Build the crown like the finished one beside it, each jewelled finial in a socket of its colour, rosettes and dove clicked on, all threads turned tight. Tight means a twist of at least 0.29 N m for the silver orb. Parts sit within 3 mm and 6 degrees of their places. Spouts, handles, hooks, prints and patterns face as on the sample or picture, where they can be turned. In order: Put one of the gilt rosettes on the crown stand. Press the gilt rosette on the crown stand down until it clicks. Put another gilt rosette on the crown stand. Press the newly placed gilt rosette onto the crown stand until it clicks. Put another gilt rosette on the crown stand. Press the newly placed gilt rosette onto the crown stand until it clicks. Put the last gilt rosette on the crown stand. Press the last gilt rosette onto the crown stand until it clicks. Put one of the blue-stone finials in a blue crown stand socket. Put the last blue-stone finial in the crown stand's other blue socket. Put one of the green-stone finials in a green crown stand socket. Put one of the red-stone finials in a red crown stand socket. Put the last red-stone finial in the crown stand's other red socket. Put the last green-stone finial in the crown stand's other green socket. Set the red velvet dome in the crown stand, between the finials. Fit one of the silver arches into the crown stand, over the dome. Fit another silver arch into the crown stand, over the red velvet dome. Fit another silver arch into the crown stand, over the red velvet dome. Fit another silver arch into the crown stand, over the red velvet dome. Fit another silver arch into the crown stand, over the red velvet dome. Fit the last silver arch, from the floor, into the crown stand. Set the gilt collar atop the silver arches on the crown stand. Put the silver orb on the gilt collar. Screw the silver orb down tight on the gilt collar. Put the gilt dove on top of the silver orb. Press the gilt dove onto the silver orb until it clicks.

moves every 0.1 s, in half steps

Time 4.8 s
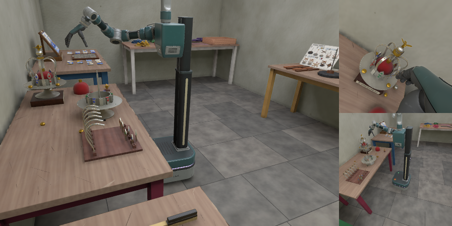C524 R347557641500600500405500470096t515488623i521606624m504606625r487607622l472604602e396548718

R503498500
Rm500498500
Ri498500500m500481499r500489501l500498501
Ri496500500m500456485r500458494l502476507
Ri495500500m502445462r502437467l506446496
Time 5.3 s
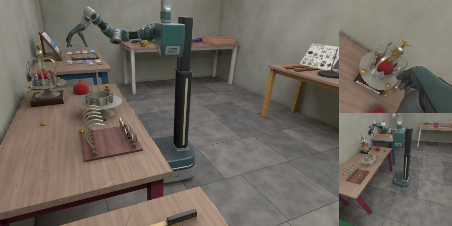C524 R347557642501600500405500470091t515488623i519605624m504584623r487590622l472597606e396548718

R504500498m502459456r503450448l507439468
Ri498500500m502483469r502477457l505462455
Rl501489465
Rm500499494l500500486
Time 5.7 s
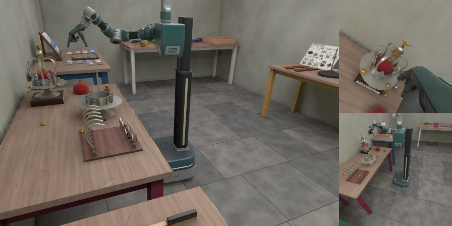C524 R347557642501600500405500470072t515488623i516605624m506544579r490539571l479538566e396548718

Ri500499500m500500496r500501495l500501494
R505516496500496500500t500506501i500494501
R510542493500492500500t500511501i500489501
R516566492500486500500t500512501i500486498
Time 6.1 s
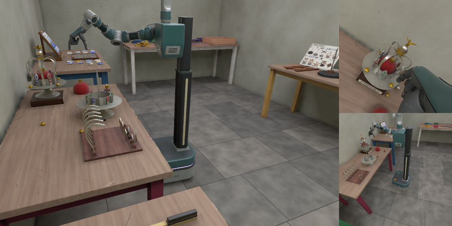C524 R348563641501600500406500465059t515496624i516596625m506544575r490540566l478539560e397551719

R520584490500480500500t500511499i499486492
R521596488500474500500t500511493i500486484
R524604488500472500500t500512485i501489485
R525608486500472500500t500510484i501490491
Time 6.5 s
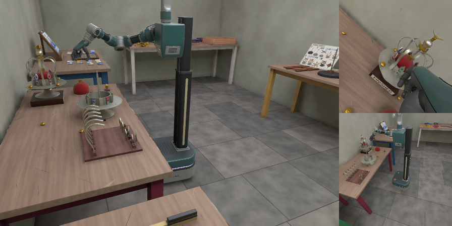C524 R352582639501600500413501450036t516510618i516578610m506544575r490540566l478539560e401563724

R524608488502470501500t501509489i501497498e522544521
R522608487502470501500t500505495i500497500
R521608488501472498500t500504498
R521608488501472498500t500501499
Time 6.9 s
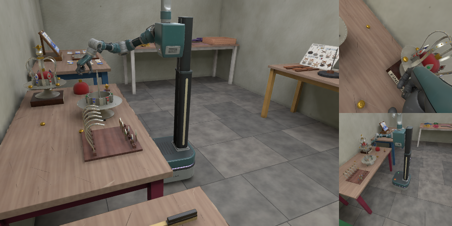C524 R357609636501600501428502431025t516519606i516573608m506544575r490540566l478539560e406573728

R521608488500472500500t501504499i501496498m500500498r500500499l501500499
R523606489500474500500t500502500i500499500m500500499r500500499
R520600490500478500500i500498499
R517588490500484500500t500500501i500502501m500500501r500500501
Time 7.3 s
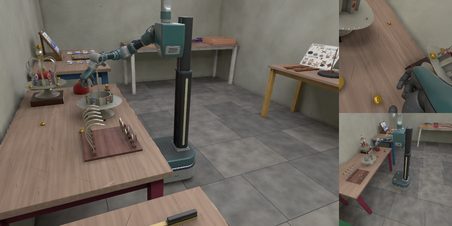C524 R361632634501600502442502419021t516521606i517571607m506544574r490540566l479539559e410581728

R516574492499488502500e510522493
R512554494499492502500
R508534496500496500500
R507518498
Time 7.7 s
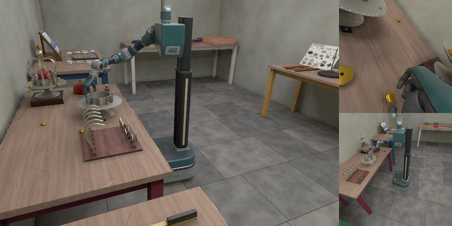C524 R362642632501600502446502416022t516521607i517573608m506544574r490540566l479539559e412585726

hold
hold
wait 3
R502498497
hold
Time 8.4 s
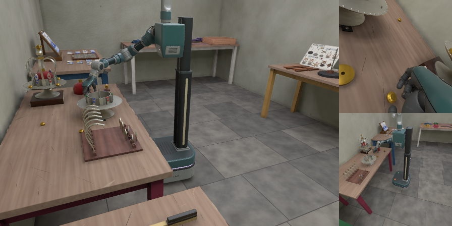C524 R363643632501600502446502416022t516521607i517573608m506544574r490540566l479539559e413586726

R504498498
hold
hold
R498506499
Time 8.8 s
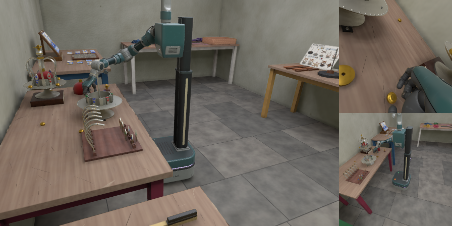C524 R363642632501600502446502416022t516521607i517573608m506544574r490540566l479539559e413586726

R498512499
R500512497
R498508499
R500504500
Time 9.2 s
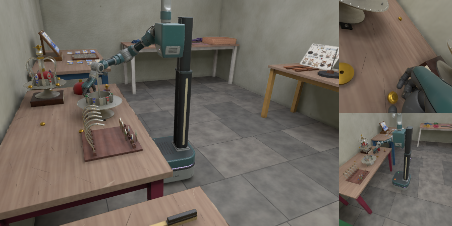C524 R362645632501600502446502416022t516521607i517573608m506544574r490540566l479539559e413586725

hold
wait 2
R501500498t501501500i500499500
R501504498t501506498i501494498m500500499r500500498
R503506500t500502500i500498500m500499500r500500499
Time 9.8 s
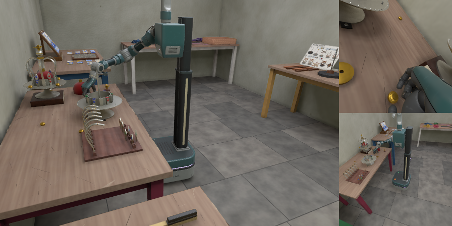C524 R362646632501600502446502416020t517523606i517571607m506544574r490540566l479539559e413587725

R503506500t500504499i500496499m500500499
R503506500t500510497i501491497m500500497r500501498l500501498
R501506498t500499500i500499500m500500501r500500501l500500501
R501506498t501504499i501495499m500500499r500500499l500500499
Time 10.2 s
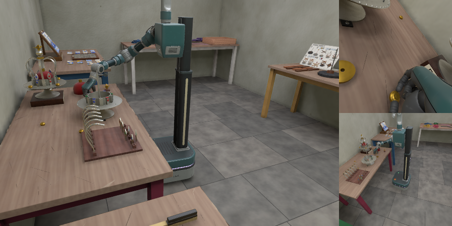C524 R362647632501600502446502416009t517530605i518564605m506543572r490540565l479539558e413587725

R503506500t500495502i499505502m500500502r500500501l500500501
R504508498l500500501
R503508500r500500501
R501506498
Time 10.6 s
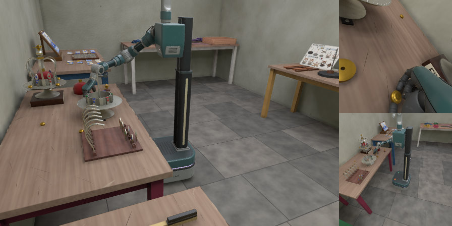C524 R362649632501600502446502416016t517525606i517569607m506543574r490540566l479539560e414588724

R503506500
R504506498
R503510500
R503512500
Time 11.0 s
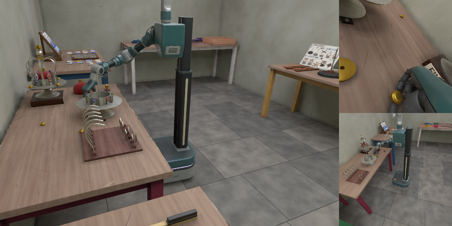C524 R362650632501600501446501416016t517525606i517568606m506543574r490540566l478539560e414588724

R503498500i500501502
hold
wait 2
Ri499502502
hold
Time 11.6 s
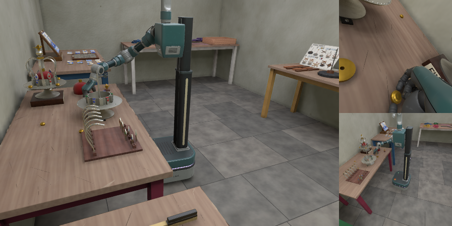C524 R362649632501600501446502416016t517525606i517568608m506543574r490540566l478539560e414588724

R503502500
R503504500
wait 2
Rt500505500i500495500
Ri501495500
Ri501495500
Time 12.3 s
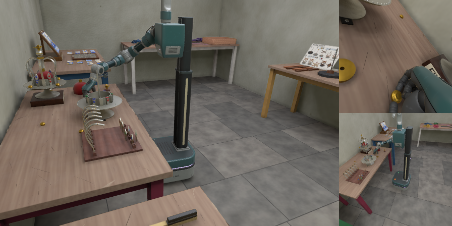C524 R362649632501600501446502416011t517528607i517566608m506543574r490540566l478539560e414588724

Rt500498500i500499500
Rt500501499i500497499m500500499r500500499l500500499
Rt501504498i501495498m500500497r500500497l501500497
Rt501506498i501494498
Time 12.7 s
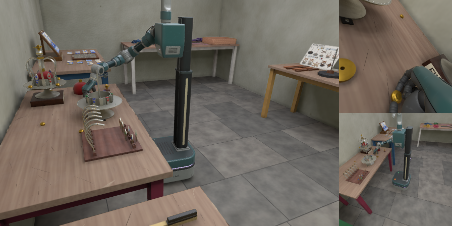C524 R362649632501600501446502416010t517528606i518564607m506543572r490540564l479539558e414588724

Rm500500497r500500497l501501497
R503498500t501507498i501493498m500500497r500500497l501500497
R503492500m500500497l500500498
R503482500m500500497r500500497l500500498
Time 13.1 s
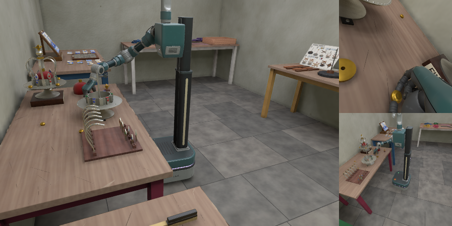C524 R362649632501600502446502416009t518529606i518564607m506544569r490540561l479539555e414588724

R501470498m500500497l500500498
R501468498m500500497r500501497l500501498
R501474498
R503482500t500506497m500500497r500501498l500501498
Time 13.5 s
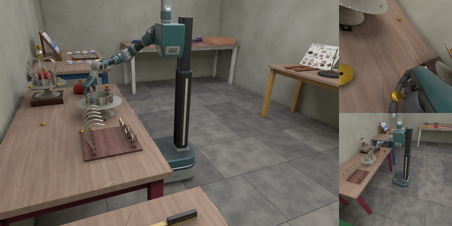C524 R362643632501600502446502416009t518529606i518564607m506544565r490541558l479540553e413586725

hold
hold
Rm500502499r499501499l500501499
hold
hold
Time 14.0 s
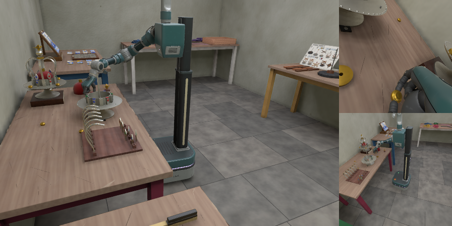C524 R362642632501600502446502416010t518530606i518564608m506545563r490542556l478542551e413586725

R503474500r500502499
R503448500
R501426498
R502416497
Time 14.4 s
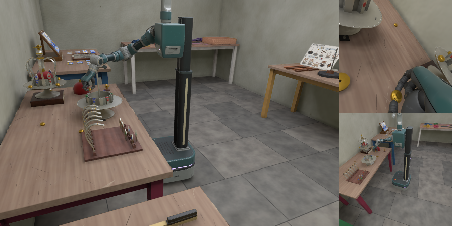C524 R362633632501600502446502416010t518530606i518564608m506545563r490543556l478542551e411583727

R501416498
R503424500
R501442498
R501464498e490480503
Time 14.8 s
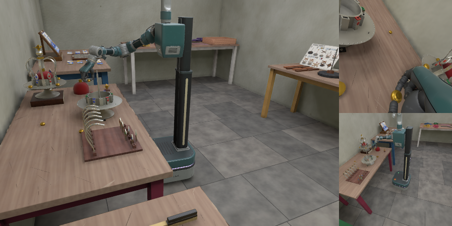C524 R362616632501600502446502416010t518530606i518564608m506545563r490543556l478542551e408577728

R503482500
R503494500
hold
hold
B502500504
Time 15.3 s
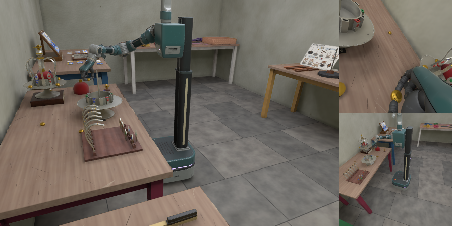C524 R362615632501600502446502416010t518530606i518564608m506545563r490543556l478542551e407575728

B506502517
B513504535
B519505551
B523506561
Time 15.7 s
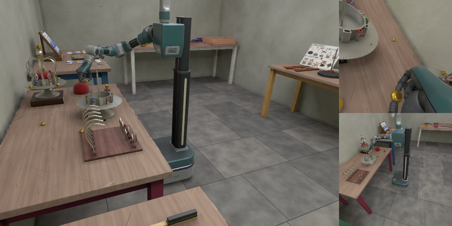C524 R362615616501600502454502411010t518530606i518564608m506545563r490543556l478542551e398575715

B524507564
B523507559
B519505549
B512503535
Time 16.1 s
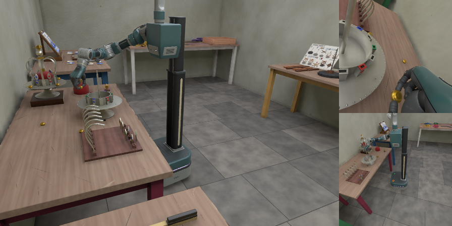C524 R366615585501600502471502404010t518530606i518564608m506546563r490543556l478542551e383575690

B505502517
hold
hold
hold
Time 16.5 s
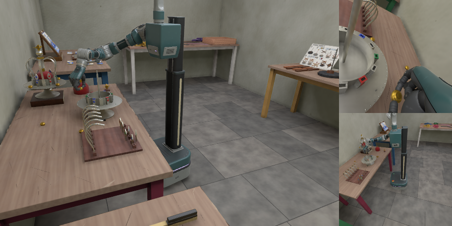C524 R368615581500600502474502404010t518530606i518564608m506546563r490543556l478542551e382575686

hold
hold
hold
hold
